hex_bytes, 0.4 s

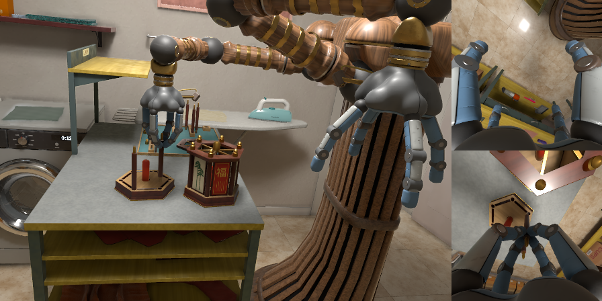R -167 351 1028, 1 100 1, -29 1 -96, 9, tips 0 -14 178, 14 0 178, 0 14 178, -14 0 178. L 297 204 568, 0 100 0, -2 0 100, 195, tips 0 110 179, 110 0 179, 0 -110 179, -110 0 179. Base. Camera 544, 3 33 94, 99 -10 0

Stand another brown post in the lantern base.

829867896800800800FFF8008008008008008008008008008008008008008067FD800800800000800800800800800800800800800800800800800800800
